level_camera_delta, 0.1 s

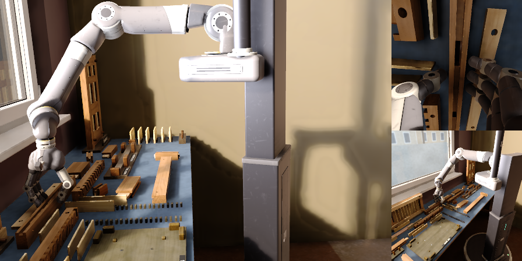R -510 475 1236, -3 100 0, -100 -4 -3, 38, tips 0 -32 176, 30 30 178, 0 30 178, -30 30 178. Base. Camera 529, -1 21 98, 100 4 0

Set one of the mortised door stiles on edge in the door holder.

R500506500500500500499t500500500i500500500m500500500r500500500 B500500500
